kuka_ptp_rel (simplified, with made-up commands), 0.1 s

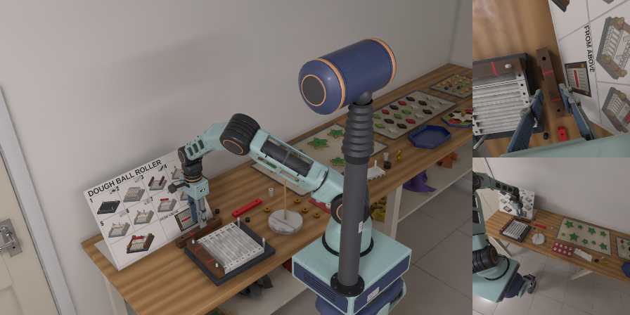R joints -38 54 -34 84 35 52 82, 581 164 77, 0 0 -100, 100 3 0, 41. Torso joints 448. Base. Camera -659 923 1210, 68 -52 -52, -64 -77 -6

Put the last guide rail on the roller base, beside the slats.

PTP_REL {A1 0.04, A2 0.03, A3 0.06, A4 0.11, A5 0.03, A6 -0.14, A7 -0.08}
GRIP(40.3)
